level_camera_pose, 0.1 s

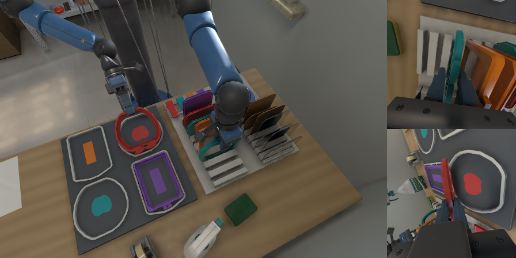R -233 622 425, 33 61 -72, -25 79 56, 11. L 87 596 288, 0 100 0, -41 0 91, 26. Base. Camera 741, 0 87 49, 100 0 0
R442656356533561428475579556011 L522649322500600500459500591026 B500500500

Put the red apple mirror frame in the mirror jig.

R442656356533561428475579556042 L522649322500600500459500591000
